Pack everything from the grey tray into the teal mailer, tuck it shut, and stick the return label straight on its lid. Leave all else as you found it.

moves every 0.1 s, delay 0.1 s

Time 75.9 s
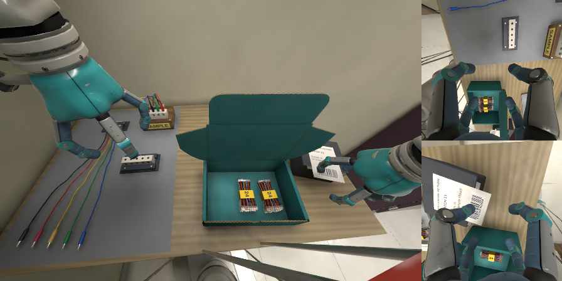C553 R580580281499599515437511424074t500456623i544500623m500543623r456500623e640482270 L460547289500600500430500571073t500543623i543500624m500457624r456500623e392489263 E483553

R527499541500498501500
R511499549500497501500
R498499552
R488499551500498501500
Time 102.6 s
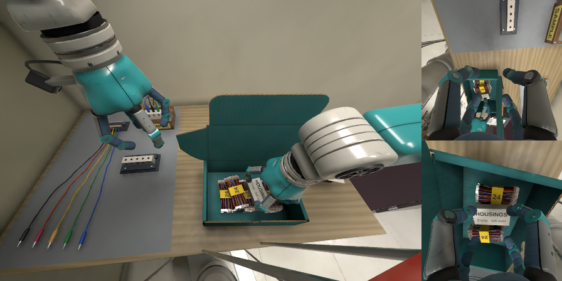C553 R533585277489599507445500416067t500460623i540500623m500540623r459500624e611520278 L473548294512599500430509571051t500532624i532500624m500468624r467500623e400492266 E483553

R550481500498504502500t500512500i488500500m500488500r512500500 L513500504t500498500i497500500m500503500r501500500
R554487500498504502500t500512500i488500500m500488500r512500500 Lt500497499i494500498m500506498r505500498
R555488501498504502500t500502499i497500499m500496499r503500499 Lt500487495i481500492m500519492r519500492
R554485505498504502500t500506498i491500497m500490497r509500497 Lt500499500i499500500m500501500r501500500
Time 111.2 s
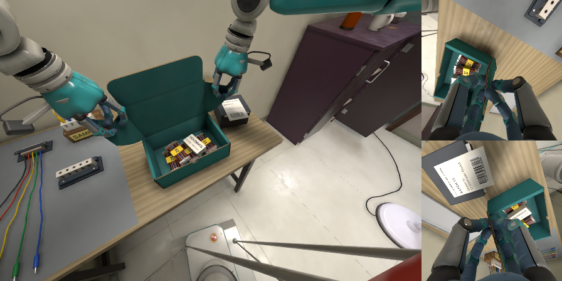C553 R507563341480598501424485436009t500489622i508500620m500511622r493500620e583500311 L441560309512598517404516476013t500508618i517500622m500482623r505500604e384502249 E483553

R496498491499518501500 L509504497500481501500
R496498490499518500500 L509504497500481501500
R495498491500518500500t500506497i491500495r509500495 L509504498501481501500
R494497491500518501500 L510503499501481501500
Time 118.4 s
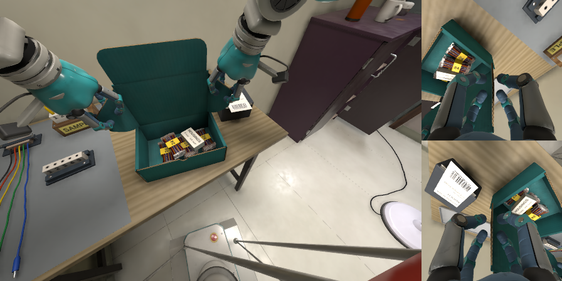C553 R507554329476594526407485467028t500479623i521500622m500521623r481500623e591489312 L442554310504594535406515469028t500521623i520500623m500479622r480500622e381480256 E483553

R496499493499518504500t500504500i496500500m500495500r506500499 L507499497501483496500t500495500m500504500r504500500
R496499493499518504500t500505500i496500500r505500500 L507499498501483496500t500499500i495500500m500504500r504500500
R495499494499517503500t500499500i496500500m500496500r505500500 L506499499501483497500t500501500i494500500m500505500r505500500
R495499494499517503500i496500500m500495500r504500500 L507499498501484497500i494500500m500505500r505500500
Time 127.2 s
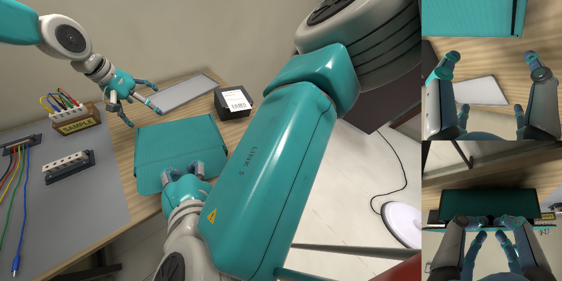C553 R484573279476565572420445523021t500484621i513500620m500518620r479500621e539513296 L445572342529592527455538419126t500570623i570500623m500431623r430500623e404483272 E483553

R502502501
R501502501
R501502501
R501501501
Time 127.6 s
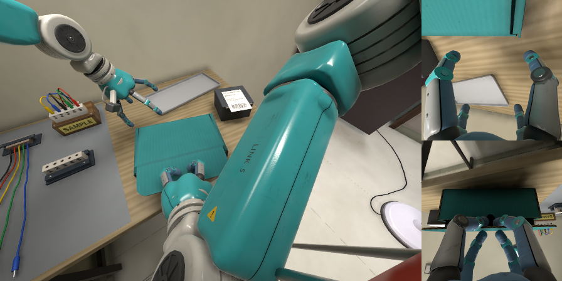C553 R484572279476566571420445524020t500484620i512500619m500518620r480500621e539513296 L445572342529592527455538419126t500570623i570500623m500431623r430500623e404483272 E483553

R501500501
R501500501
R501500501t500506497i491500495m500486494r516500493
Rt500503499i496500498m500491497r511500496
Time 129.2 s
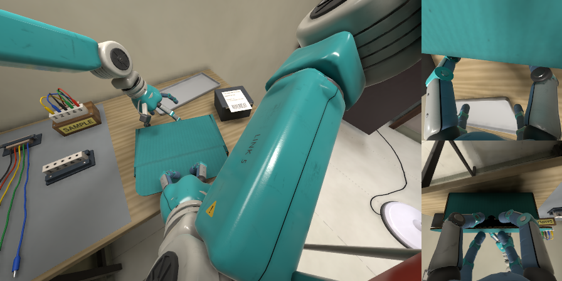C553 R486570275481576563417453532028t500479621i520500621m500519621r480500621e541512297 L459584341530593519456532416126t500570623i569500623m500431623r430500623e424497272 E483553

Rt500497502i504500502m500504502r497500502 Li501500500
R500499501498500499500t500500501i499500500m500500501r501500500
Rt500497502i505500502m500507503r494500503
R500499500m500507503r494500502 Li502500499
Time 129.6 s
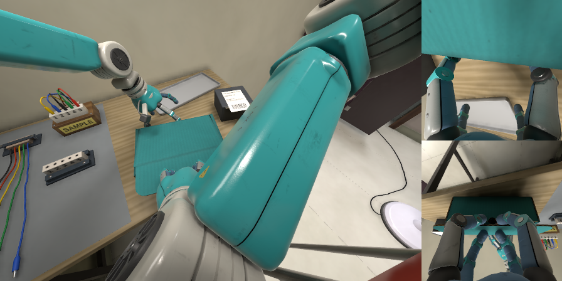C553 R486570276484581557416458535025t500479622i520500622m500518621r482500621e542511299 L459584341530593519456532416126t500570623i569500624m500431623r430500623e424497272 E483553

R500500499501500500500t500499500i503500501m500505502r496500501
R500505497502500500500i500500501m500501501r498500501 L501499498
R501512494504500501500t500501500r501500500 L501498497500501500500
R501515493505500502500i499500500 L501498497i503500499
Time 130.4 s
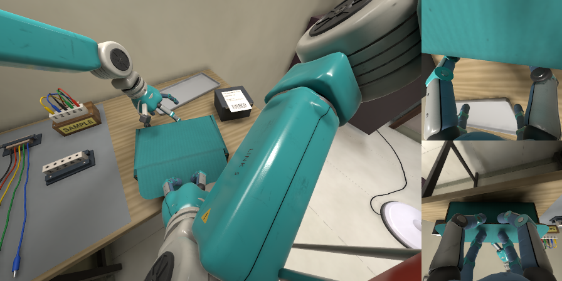C553 R486578274482574565418452531033t500479623i522500623m500525624r478500623e540517292 L460584341531593519455531416126t500570623i570500623m500431623r430500623e423497272 E483553

R499518503506500501500
R499516506507500502500m500496499
R499515506507500502500
R499510505505500501500
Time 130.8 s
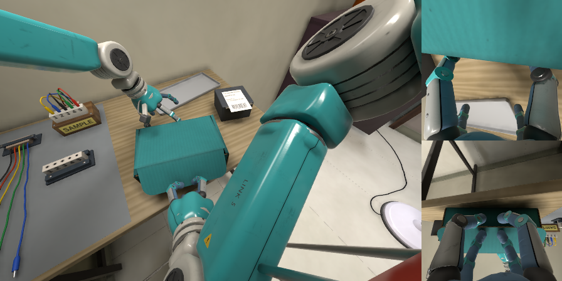C553 R485585276480566572419447526029t500479623i522500623m500521623r479500623e538520288 L460584341530593519455531416126t500570623i570500623m500431623r430500623e423496272 E483553

hold
R500500501m500501500
hold
R500498501m500502501
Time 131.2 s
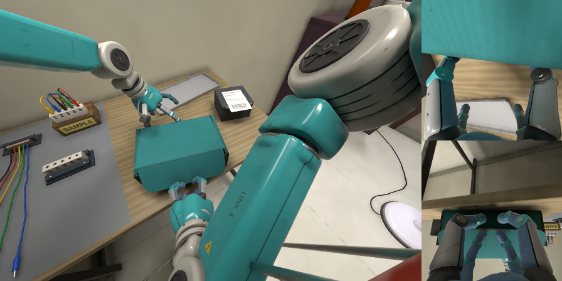C553 R485587276479563575420446524028t500479623i522500623m500520623r478500623e538520287 L460584341530593519455531416126t500570623i570500623m500431623r430500623e423496272 E483553

R500490500497500499500r500500501 L501499498
R500480500494500499500 L502499497500501500500
R500474500493500498500
R500473501493501498500r498500501e501486516
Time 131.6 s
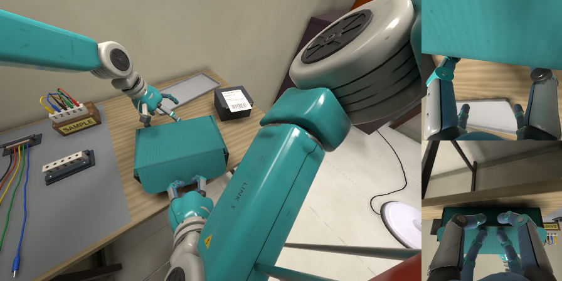C553 R485582276480568571419448527029t500479623i522500623m500521623r480500623e539517291 L460584340531593519455531416126t500570623i569500624m500431623r430500623e423496272 E483553

R499473501494501498500
R498473503494500498500m500501500
R498475506495500499500r499500500
R498477509497500499500 Li504500499
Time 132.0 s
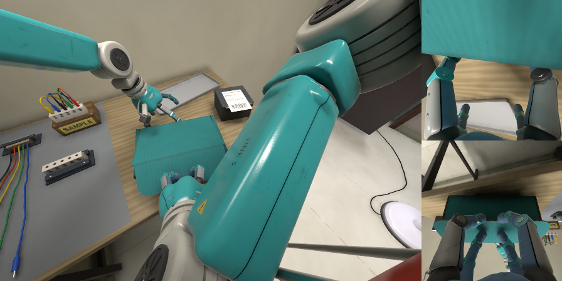C553 R485572276482574564418453532030t500478623i522500623m500522623r478500624e539513296 L460584340531593519455531416126t500570623i569500624m500431623r430500623e423496272 E483553

R497482511502501500500
R496488514506501502500
R496496516506500502500i499500500 Li504500498
R496502518505500501500
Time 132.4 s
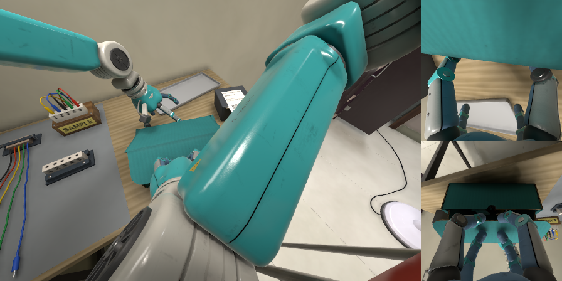C553 R484565280482574565418453532031t500478623i522500623m500522623r478500623e540509299 L460584340531593519455531416126t500570623i569500624m500431623r430500623e423496272 E483553

R497503513
Li505500498
R499500503
hold
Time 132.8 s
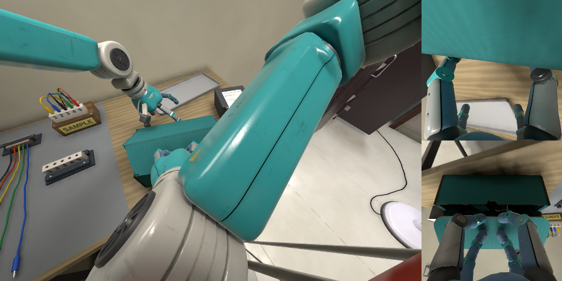C553 R483566284482571568418451530029t500478623i522500623m500521623r480500623e540508300 L460584340531593519455531416126t500570623i569500624m500431623r430500623e423496272 E483553

Li506500497
R500501502499500500500t500496500i504500500m500506501r493500501
R499507505494500499500t500493500i507500500m500511501r488500501e505496505
R498515509487500497500m500512501r487500501
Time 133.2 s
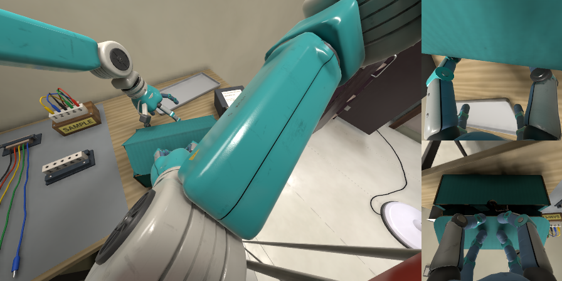C553 R483566285482571567418451530030t500478623i522500623m500521622r479500622e540508300 L460584340530593519455531416126t500570623i568500624m500431623r430500623e423496272 E483553

R498521511484500495500m500513502r487500501 Li507500497
R498524510484500495500m500511502r489500501
R499525508486501496500r490500501 Li508500497
R499523506488501497500r493500501
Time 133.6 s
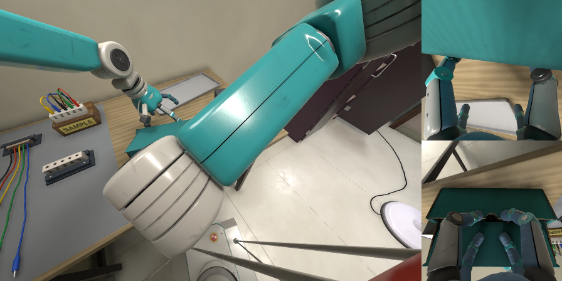C553 R482576288487586549415464540047t500472623i528500623m500532623r469500622e545509302 L460584340530593519455531416126t500570623i568500623m500431623r430500623e423496272 E483553

R500514504493500498500r496500501
Rm500501500r498500501
Rm500499500r500500501
R500499501m500498500r501500501
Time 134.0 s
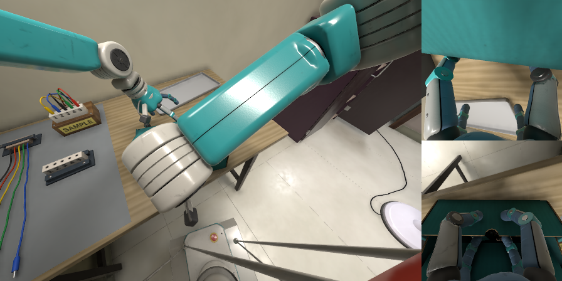C553 R482581288489590542415470543050t500471623i528500623m500535624r466500623e547509302 L460584340530593519455531416126t500570623i570500623m500431623r430500623e423496272 E483553

Rm500497500r502500501
Rm500496499r503500500 L502495498500501501500
Rr503500500 L503478501497501506500e502478509
Rm500497499 L505460502494500510500e505463516
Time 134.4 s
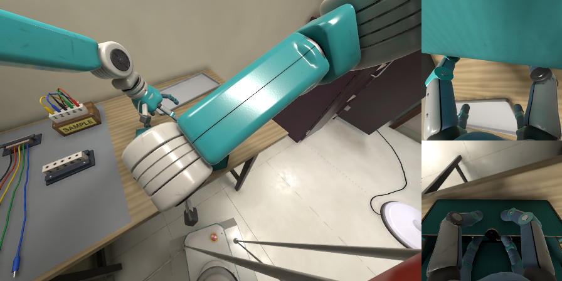C553 R482581289489590542415470543047t500471623i528500623m500532624r468500624e547509302 L460584340530594518455531416126t500570623i570500623m500431623r430500623e423496272 E483553

Rm500498500r502500500 L510456495493499511500i505500498e503459514
Rr501500499 L514462483494499511500i499500501e502458512
L519468472494500510500i495500502
L521472467494500510500
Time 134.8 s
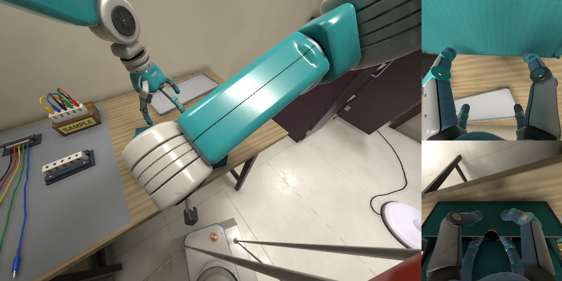C553 R482581289489590542415470543043t500471623i528500623m500528623r471500624e547509302 L464568337516598510451516414126t500569623i575500621m500431623r430500623e424479278 E483553

L523474464494499510500
L522477465495499509500i498500501
L516493473497499505500e512486502
L508510482e508501501
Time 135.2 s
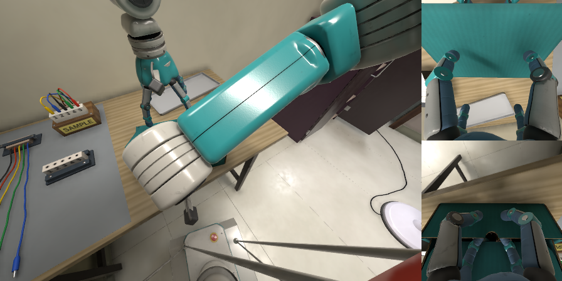C553 R482581289489590542415470542044t500471623i528500623m500528623r472500623e547509302 L473557322501600502451502413126t500570623i571500623m500431623r430500623e428464281 E483553

L503515489e503508500
R500498499501500500500t500501500i499500500m500499500r501500500 L502513492e502509500
R501490498507500502500t500505498i493500498m500493498r506500498 L502510494e503507500
R501482495514500504500t500508497i489500496m500489496r510500496 L502509494
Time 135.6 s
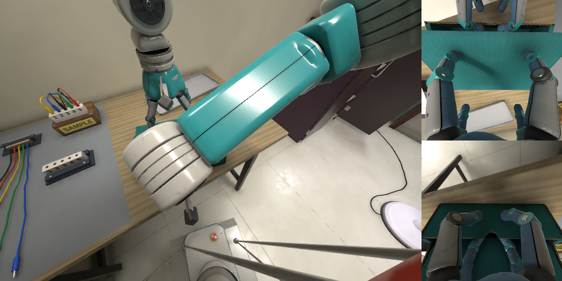C553 R482581289489589543415469542042t500472623i528500623m500528623r472500623e546509302 L476562317500600500451501413126t500570623i570500623m500431623r430500623e430466280 E483553

R504483484516500505500t500509497i486500495m500486495r513500495e487502493 L502509494
R507488474516500505500t500505499i493500498m500493498r506500499 L502511493
R509493465517500505500t500505499i493500498m500494498r507500499 L502514492503501501500
R512494465517499504500t500505499i494500499m500494499r506500499 L502516491505501502500
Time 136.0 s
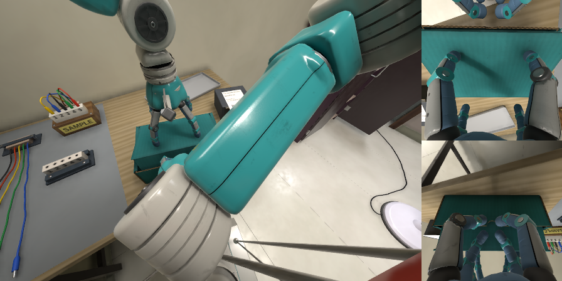C553 R484575282483576563417454533021t500481620i516500619m500516619r483500619e540513296 L476567314500600501451501413126t500570623i569500623m500431623r430500623e431468280 E483553

R517489486515496498500t500496502i506500503m500506503r494500503 L502516492504500502500
R521484513513492491500t500499502i501500502m500501502r499500502 L502519492
R524482528511491488500t500495503i508500504m500508504r492500504e503477522 L503523492
R524481529510490487500e504474524 L503526492
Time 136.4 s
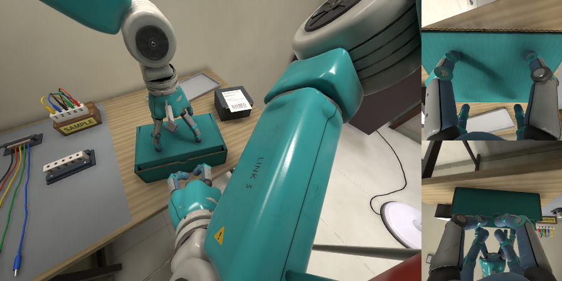C553 R490570279480562576414452518022t500481622i516500621m500516621r483500621e538513296 L477570314501600504451504413126t500570623i570500623m500431623r430500623e431469281 E483553

R492505490496503504500m500505502e499509491 L500499500501500500500t500498501
hold
hold
Li499500500
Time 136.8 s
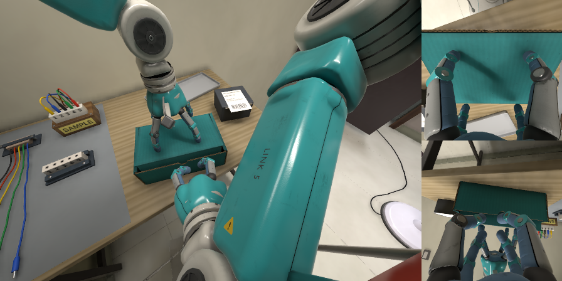C553 R491570279480562576413453517029t500478623i521500623m500521623r479500623e538512296 L477570313503600500451502413125t500569623i570500623m500431623r430500623e430470280 E483553

hold
R499500500t500493500i508500500m500508500r492500500 L499495503502503501500t500501500i500500499
R497501500497501500500t500484500i516500500m500516500r484500500 L495490506503510500500i501500500
R497502499495501500500t500477500i523500500m500523500r477500500 L493488510505516500500
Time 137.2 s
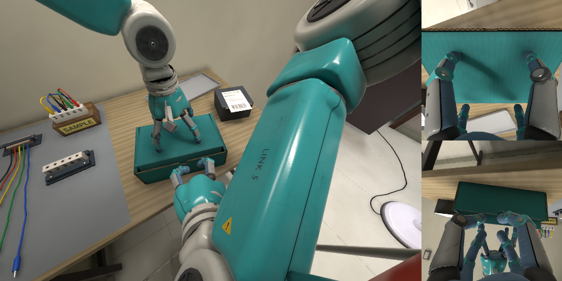C553 R490571279480563575414453517037t500475623i524500623m500525623r475500623e539512296 L476569314501600504447504415126t500569623i569500623m500431623r430500623e430468280 E483553

R497502500494501500500t500474500i527500500m500527500r473500500 L493492513505518500500
R497502500495501500500 L493496516505518500500
R497503500495501500500 L493499516505518499500
R497502500495501499500 L493500516505518499500
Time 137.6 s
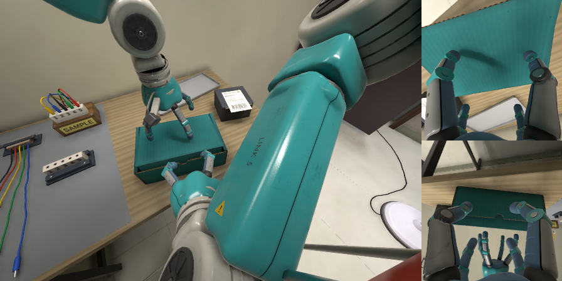C553 R489572279482569570414454522091t500447624i551500624m500551624r448500624e540512297 L473567321503599511427510433126t500570623i570500623m500431623r430500623e426468280 E483553

R497502500494501499500 L492500516504518500500
R497502500494501500500 L492500517504518500500
R497503500495501500500i501500500 L493500517505518500500e496506499
R497503500495501500500 L493501516505518500500e497506499
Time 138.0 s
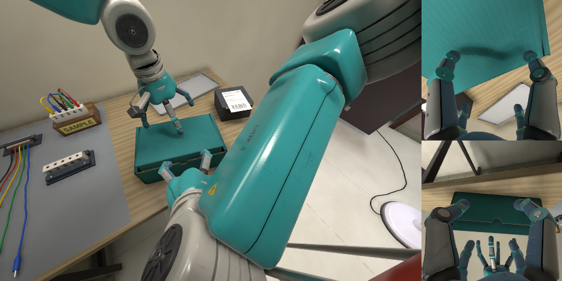C553 R487574279483575564414457527095t500446623i554500623m500554623r446500623e542512298 L470567328507598517411514456126t500570623i570500623m500431623r430500623e424471279 E483553

R496502500495501500500 L493500516505518499500
R497502500494501499500 L493500516505518499500
R497502500494501499500 L492501516505518500500
R497502500495501500500 L493501517505519500500
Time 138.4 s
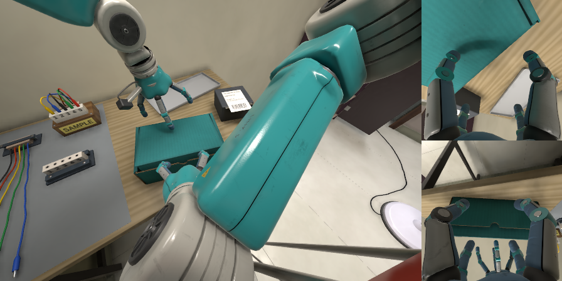C553 R486575280485579559414460532095t500446623i554500623m500554623r446500623e543512298 L467567335512597521404517479126t500570623i570500623m500431623r430500623e422474279 E483553

R497502500495501500500 L493500517505519500500
R497503499495501500500 L493501516505518499500
R497503500495501500500 L493502515505518499500
R496502500494501500500 L494506512505519500500
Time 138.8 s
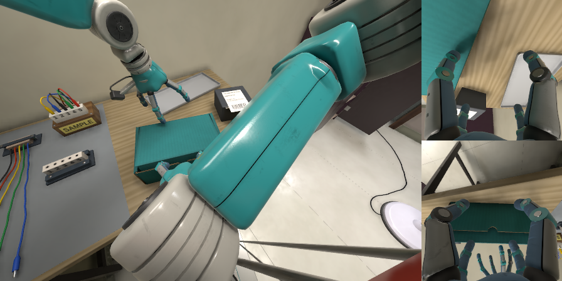C553 R485577279486584553414463536095t500446623i554500623m500554623r446500623e544512299 L464568343519595524402517507126t500570623i570500623m500431623r430500623e420480277 E483553

R497502500494501499500 L496511508505519500500
R497502500495501499500 L497518503505518500500
R497502500495501500500e500498502 L498523499505518499500
R497502502496501500500 L500525495505516499500
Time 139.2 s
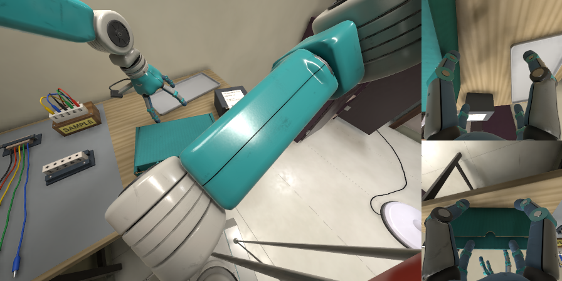C553 R483578280487588546415467540095t500446623i554500623m500554623r446500623e545513299 L461574347525593525407516534126t500570623i570500623m500431623r430500623e422489275 E483553

R497500507 L501523492503511500500
R498499509 L501516492
R498498508 L502506495501502500500
R498498506
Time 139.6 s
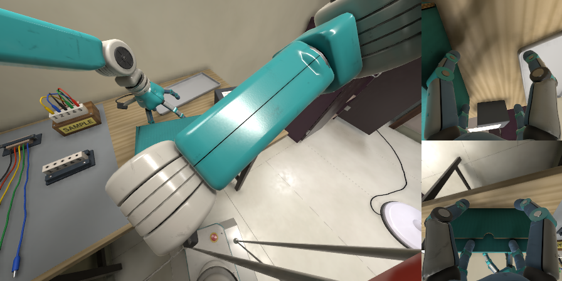C553 R482579282488590543415468542095t500446623i554500623m500554623r446500623e545511300 L461583344530592525414514550126t500570623i570500623m500431623r430500623e425498272 E483553

R499496506500500500500 L500500497
R499493506m500502500r498500500 L501501497
R499488506499501500500m500503500r497500500 Li501500499m500497499
R499483506498501499500 Lm500496499
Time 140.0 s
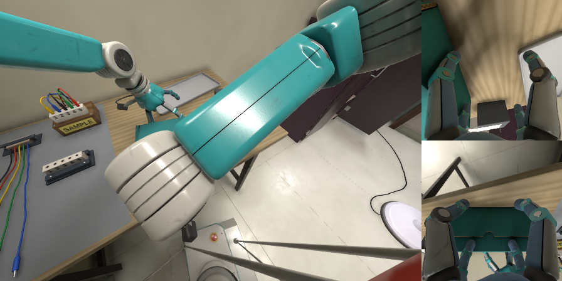C553 R481578283488590542415469542094t500446623i554500623m500553623r448500623e546510301 L461583345530592526414514550124t500570623i569500624m500433624r430500623e425498272 E483553

R499480507498500499500m500504500r496500500 Lm500495499
R498478509498500499500
R498476510498500499500m500505500r495500500 Li503500499m500495498
R497475512497500499500m500505499r495500499e501484511
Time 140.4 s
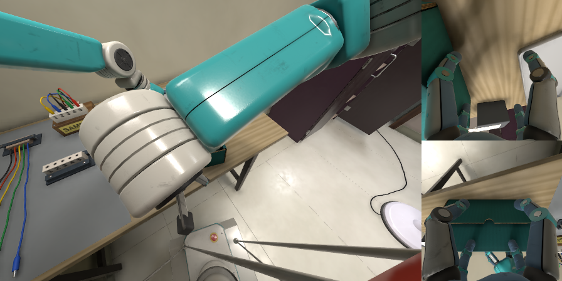C553 R481570285489592538415471544094t500446623i554500623m500553623r447500623e546507304 L461583345530592525414514550125t500570623i568500624m500432624r430500623e425498271 E483553

R497476513497501499500m500506499r494500499e501483511
R496478514497501499500 Li504500499
R496480514497500499500
R497483514497500499500m500507500r494500500 Lm500494497
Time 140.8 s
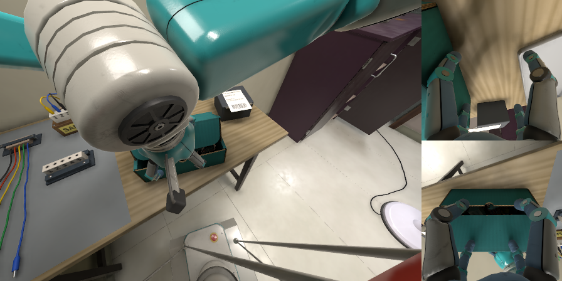C553 R479559290490594534415475545094t500446623i554500623m500553623r446500623e547499309 L461583345530592525414514550125t500570623i569500624m500432624r430500623e425498271 E483553

R497487512498500499500
R498491510 Li503500498
Lm500493497
Rm500506499r495500500
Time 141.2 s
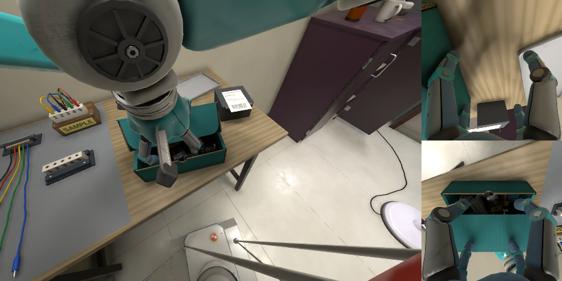C553 R478554293490594532414476545095t500446623i554500623m500554623r445500623e547496310 L461583345530592526414514550125t500570623i569500624m500432624r430500623e425498271 E483553

hold
Li505500498m500492497
R502497500499501499500t500492500i508500500m500514499r487500499
R506491495498501499500t500490500i510500500m500517498r484500498
